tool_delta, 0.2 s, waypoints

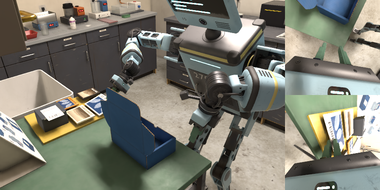R -214 666 1187, -62 61 -50, -47 -79 -38, 8. L 155 540 681, -23 96 16, 63 2 77, 39. Base. Camera 1562, -2 48 88, 100 5 0

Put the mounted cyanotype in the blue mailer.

R500524486508500500492 L500500500 B500500500
